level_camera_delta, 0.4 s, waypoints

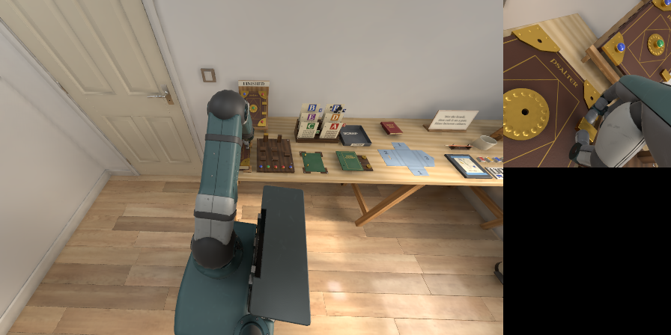R -21 716 723, 9 100 -2, 1 2 100, 6, tips 18 32 107, 18 60 108, 6 45 63. Base. Head -82 52. Camera 774, 0 79 62, 100 0 0

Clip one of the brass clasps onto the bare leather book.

R500503500499502500494t502520488i505480486m500500500 B499500501 E501500
